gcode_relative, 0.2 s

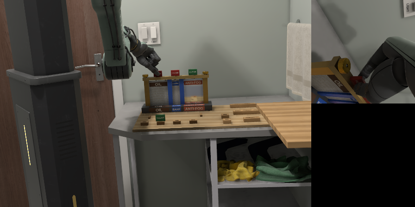R 561 488 201, 48 -37 -80, 69 72 8, 0, tips 19 42 148, 22 64 150, 8 54 76, -13 52 67. Base. Camera -390 -937 444, 53 82 -23, 83 -56 -7

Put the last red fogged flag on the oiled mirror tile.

M100 (thumb) -2.0 -7.1 1.9
M100 (index) -2.2 8.7 2.7
